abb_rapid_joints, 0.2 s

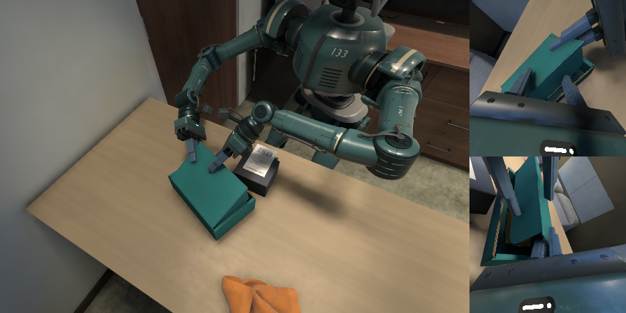R joints 57 36 -58 89 -83 32 -98, 602 -39 126, 47 83 -31, 53 2 85, 7. L joints 97 27 -99 105 -131 63 32, 563 17 136, 70 -23 -67, -66 -56 -50, 61. Torso joints 308. Base. Camera 780 377 734, -37 -46 -81, -77 64 -1
T_ROB_R: MoveAbsJ [57.3,36.5,-58.4,88.6,-83.2,32.4,-97.8], vmax, fine, tool0;
T_ROB_R: g_MoveTo 7.1;
T_ROB_L: MoveAbsJ [96.8,26.8,-99.3,105.2,-131.5,62.6,31.7], vmax, fine, tool0;
T_ROB_L: g_MoveTo 61.2;
Set_torso [308.2];
Set_base [0.0,0.0,0.0];

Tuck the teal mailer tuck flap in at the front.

T_ROB_R: MoveAbsJ [52.7,36.8,-56.7,90.4,-82.7,28.1,-105.9], vmax, fine, tool0;
T_ROB_R: g_MoveTo 0.0;
T_ROB_L: MoveAbsJ [93.9,27.1,-101.3,108.4,-142.6,63.4,37.6], vmax, fine, tool0;
T_ROB_L: g_MoveTo 59.7;
